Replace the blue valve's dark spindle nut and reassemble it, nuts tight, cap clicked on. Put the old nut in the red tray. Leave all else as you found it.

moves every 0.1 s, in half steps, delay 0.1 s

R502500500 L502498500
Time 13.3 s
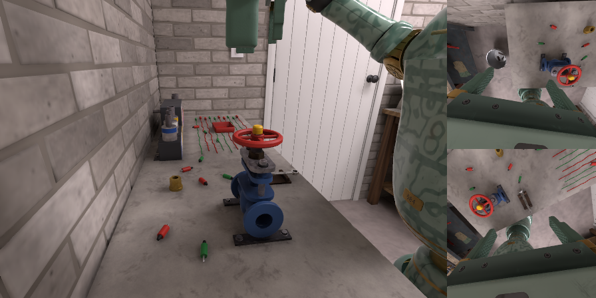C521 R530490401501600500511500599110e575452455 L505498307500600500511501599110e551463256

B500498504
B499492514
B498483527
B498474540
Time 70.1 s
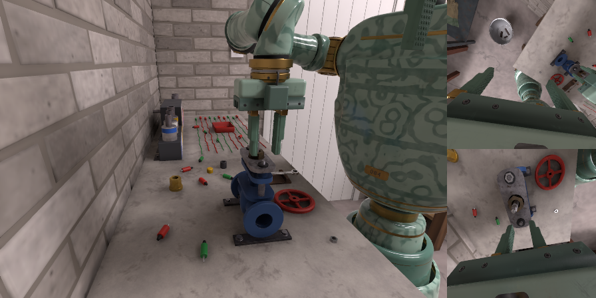C521 R519541349500600500599500516032e514484422 L550498292500600500452500588110e617462277

R502504500500500500500
hold
hold
hold
R502506500
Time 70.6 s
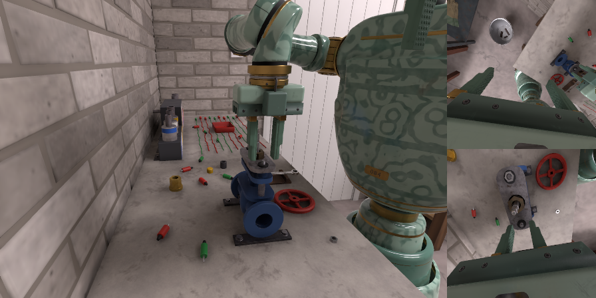C521 R519543349500600500599500516032e514485421 L550498292500600500452500588110e617462277

R502514500
R502516500
R502514502
hold
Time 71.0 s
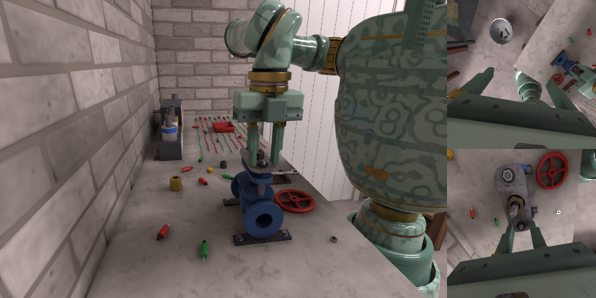C521 R519546349500600500599500516032e513486421 L550498292500600500452501588110e617462277

hold
R500498500
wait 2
R502500500500500500477
hold
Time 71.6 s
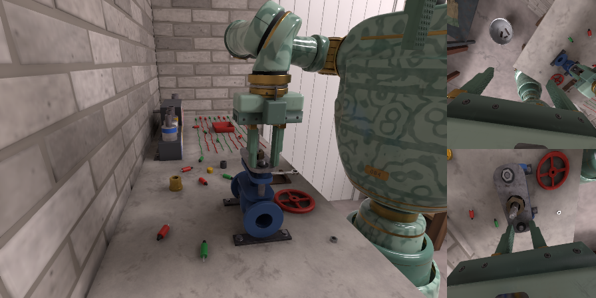C521 R519546349500600500599500516032e513487421 L550498292500600500452500588110e617462277

hold
R500498502
hold
R500488502
R504476499500502500500
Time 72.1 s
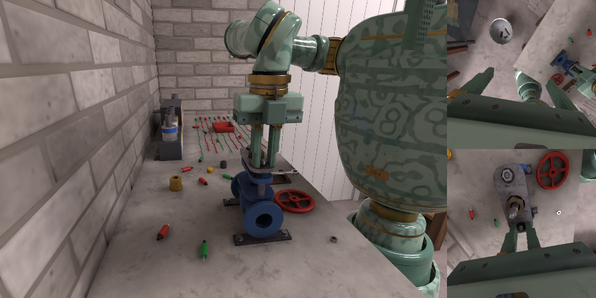C521 R519546349500600500599500516018e513487421 L550498292500600500452500588110e617462277

R513468492500510500500
R528468482500520500500
R549478466500544502500
R569496451500568502500e522516444
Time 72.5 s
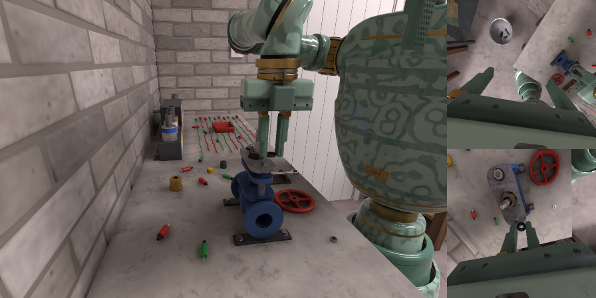C521 R525540345500600500600500498018e516483417 L550498292500600500452501588110e617462277

R579516446500584500500
R579530446498594500500
R573548450498600500500
R564566456498600500500
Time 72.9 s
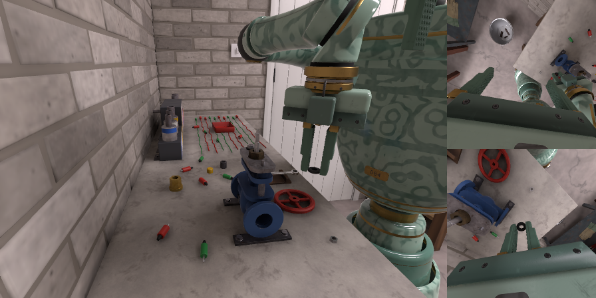C521 R539544335500600501582500442018e520489406 L550498292500600500452501588110e617463277

R549580464498600500500
R537588474498600500500e526586474
R526596482498590500500
R517598489498576500500
